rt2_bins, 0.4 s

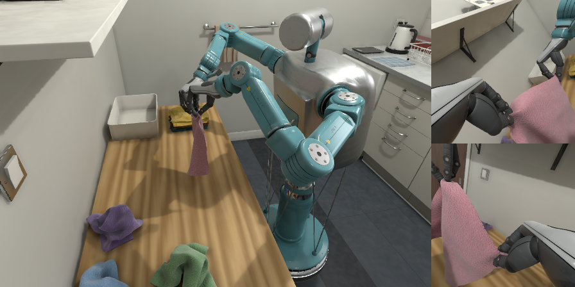R 511 -104 268, 3 43 -90, 97 20 13, 0, tips 15 37 125, 21 48 125, 4 47 126. L 517 98 371, 26 -23 -94, -78 52 -34, 0, tips 16 -33 123, 21 -46 124, 4 -43 123. Base. Camera 625 873 772, -18 -81 -56, -98 22 0

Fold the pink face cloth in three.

0 128 125 149 96 111 117 255 128 128 128 128 128 128 128 128 128 125 136 117 134 133 168 255 128 128 128 128 128 128 128 128 128 128 128 128
